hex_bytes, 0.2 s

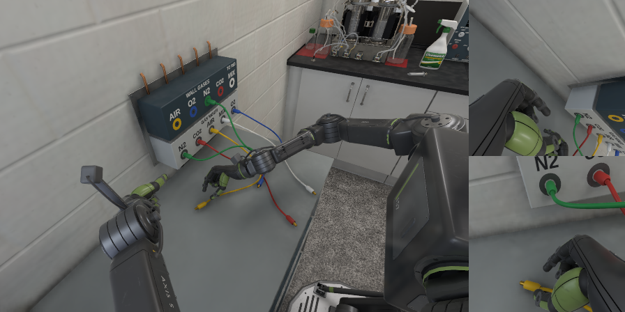R -113 640 538, -56 70 -44, -62 0 79, 17, tips 15 25 124, 15 70 126, 6 44 74, -10 40 66, -21 39 59. L -198 410 378, 28 27 92, 80 -60 -7, 17, tips 15 -24 124, 15 -69 125, 7 -43 74, -10 -40 66, -21 -39 59. Base. Camera 694, -3 66 75, 100 4 0

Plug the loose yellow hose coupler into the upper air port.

801801821800800800D1A800800800800800800800800800800800800800800800800800800800800800D37800800800800800800800800800800800800800800800800800800
